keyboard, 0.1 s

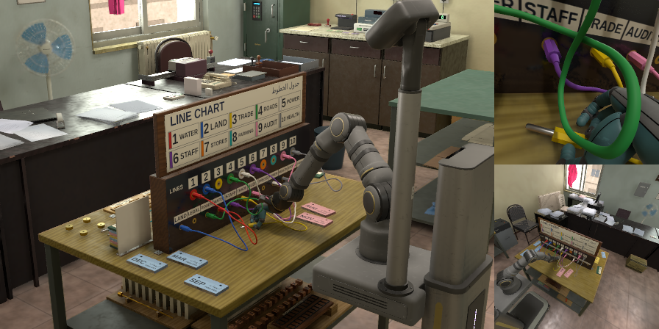R 13 941 2107, -49 87 -12, -24 0 97, 16, tips 14 20 90, 14 59 91, 5 37 62. Base. Camera 942, 0 32 95, 100 1 0

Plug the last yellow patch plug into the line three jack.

-
